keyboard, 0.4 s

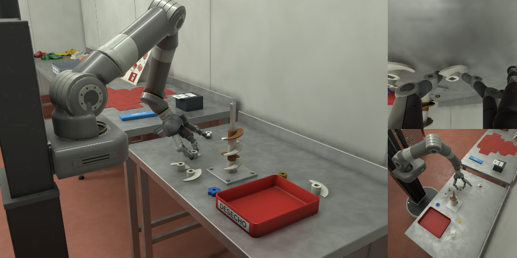R -14 577 1374, 56 82 -11, 28 -6 96, 44, tips 0 -35 176, 30 121 160, 0 32 178, -30 121 160. Camera 610, 0 33 94, 100 1 0

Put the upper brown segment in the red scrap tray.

> a11 r48 e1 ring 0 1 -1
